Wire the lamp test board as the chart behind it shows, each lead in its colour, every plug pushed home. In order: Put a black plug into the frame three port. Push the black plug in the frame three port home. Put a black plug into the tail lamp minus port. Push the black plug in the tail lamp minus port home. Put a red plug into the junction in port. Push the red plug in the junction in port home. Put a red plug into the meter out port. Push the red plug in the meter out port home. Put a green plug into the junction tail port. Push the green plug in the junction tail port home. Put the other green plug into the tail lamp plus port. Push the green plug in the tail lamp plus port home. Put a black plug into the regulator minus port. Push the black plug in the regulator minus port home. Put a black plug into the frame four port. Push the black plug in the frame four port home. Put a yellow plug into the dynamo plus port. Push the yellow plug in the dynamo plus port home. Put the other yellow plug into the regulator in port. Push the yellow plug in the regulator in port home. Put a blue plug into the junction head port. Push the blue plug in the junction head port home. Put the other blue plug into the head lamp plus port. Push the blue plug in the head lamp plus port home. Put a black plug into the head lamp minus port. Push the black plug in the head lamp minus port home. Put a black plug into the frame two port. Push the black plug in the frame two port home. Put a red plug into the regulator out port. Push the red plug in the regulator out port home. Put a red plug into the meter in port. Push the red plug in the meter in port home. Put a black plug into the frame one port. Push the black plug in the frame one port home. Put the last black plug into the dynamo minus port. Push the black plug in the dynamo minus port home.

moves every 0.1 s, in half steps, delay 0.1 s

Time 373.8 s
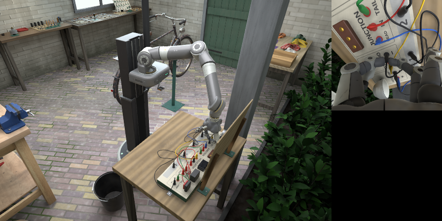C536 R571746504499600501453499588005t500485657i530608670m500513660r470606670e552628586

R497528501i500495503r500492505
R497528501
R497528501i500496502r500496502
hold
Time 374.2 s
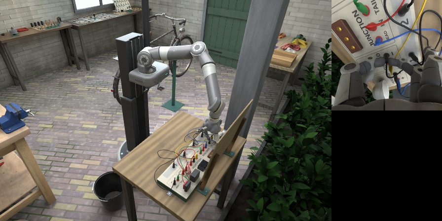C536 R572747504500600501453499588005t500485657i530603673m500513659r470598675e552629586

hold
Ri500497501r500499500
R497524501t500517490i500500499m500471481r500502499
R497520501t500508495i500510494m500484491r500513493
R498514499t500497500i500516490m500500499r500519489
R500504500500500500500t500493501i500516490m500507501r500516490
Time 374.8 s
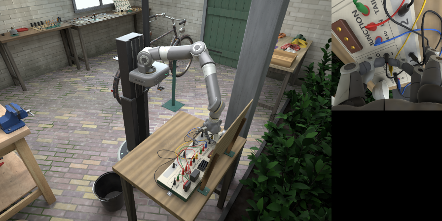C536 R572747504499600501453499588005t500484656i530605671m500513659r470604672e552628586

R493488496t500493502i500515488m500508502r500512491
R481468488t500493502i500511491m500509502r500508493
R475448486t500492501m500509501r500509492
R480436489t500486502m500514500
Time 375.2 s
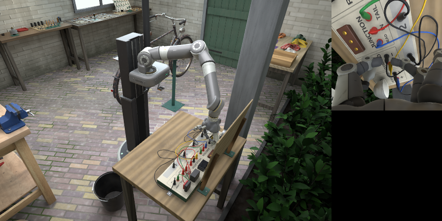C536 R568741502500600501453499588023t500476658i530623658m500522660r470621660e551624586

R486418498t500486501m500513501
R486398506t500489501
R467398523
R440416544
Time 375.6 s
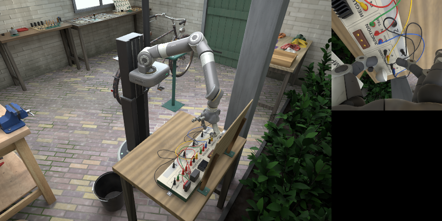C536 R563721504500600501453500588048t500463659i530624657m500535661r470624657e547609591

R420436560t500499501
R411450568
R408456569
R406458568
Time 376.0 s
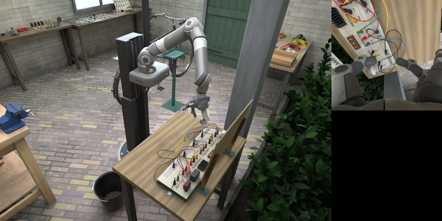C536 R547710516501600500453500588050t500462659i530624657m500535661r470625657e541595600

R414462563
R430470553
R453482535
R478492516
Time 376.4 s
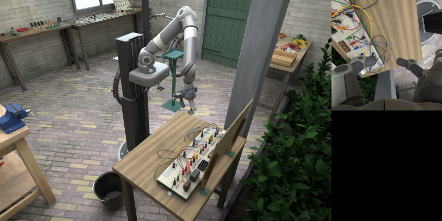C536 R531702528501600500453500588049t500462659i530624657m500535661r470625657e530581611

R492496504
hold
hold
hold
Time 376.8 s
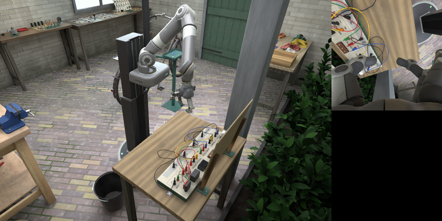C536 R529701530500600501453499588049t500462659i530624657m500535661r470625657e528579613

hold
hold
hold
hold
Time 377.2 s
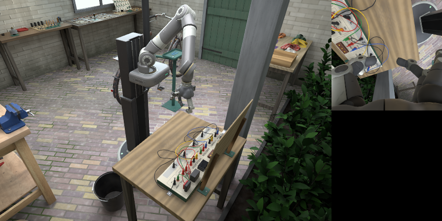C536 R529701529500600501453499588049t500462659i530624657m500535661r470625657e528580613

hold
hold
hold
hold
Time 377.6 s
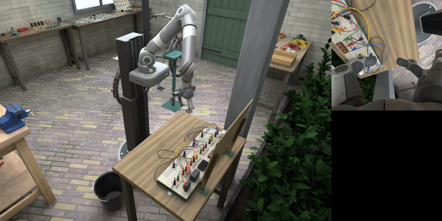C536 R529701529500600501453499588049t500462659i530624657m500535661r470625657e528580612

done
